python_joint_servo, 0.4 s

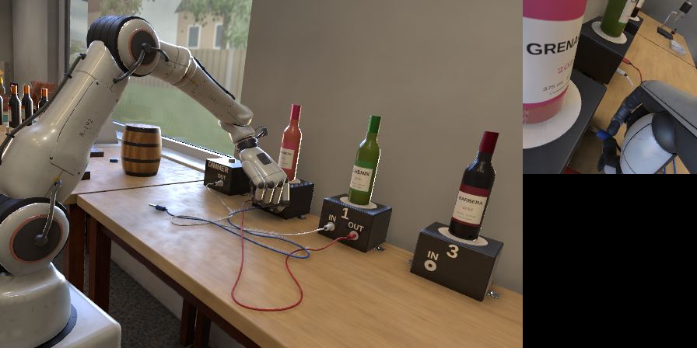R joints -6 25 88 -61 84 95, 685 -60 28, 17 5 -98, -11 -99 -7, 0, tips 24 53 154, 26 80 156, 9 64 89, -15 61 79, -31 60 72. Torso joints 339. Base. Camera -134 -574 348, 81 55 -21, 58 -80 13
arm.servo_j([-0.107, 0.432, 1.538, -1.062, 1.462, 1.662])
arm.gripper.move(0.000)
arm.move_thumb(0.024, 0.053, 0.154)
arm.move_index(0.026, 0.080, 0.156)
arm.move_middle(0.009, 0.064, 0.089)
arm.move_ring(-0.015, 0.061, 0.079)
arm.move_little(-0.031, 0.060, 0.072)
torso.move(0.339)
base.move(0.000, 0.000, 0.000)

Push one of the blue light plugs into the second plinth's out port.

arm.servo_j([-0.106, 0.441, 1.524, -1.062, 1.466, 1.657])
arm.move_thumb(0.029, 0.074, 0.143)
arm.move_index(0.030, 0.061, 0.145)
